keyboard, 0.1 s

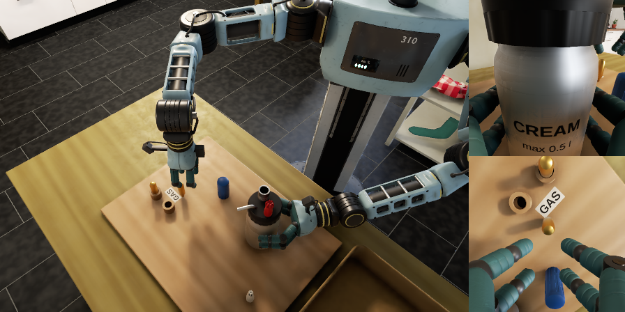R -122 679 475, 0 100 0, 5 0 100, 28, tips 19 -22 131, 19 22 131, -19 22 131, -19 -22 131. L 66 714 357, -99 10 -12, -12 -1 99, 70, tips 18 42 131, 19 -44 131, -19 -45 131, -19 42 131. Base. Camera 793, 0 78 63, 100 0 0

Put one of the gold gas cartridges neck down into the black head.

R> x1 L> x15
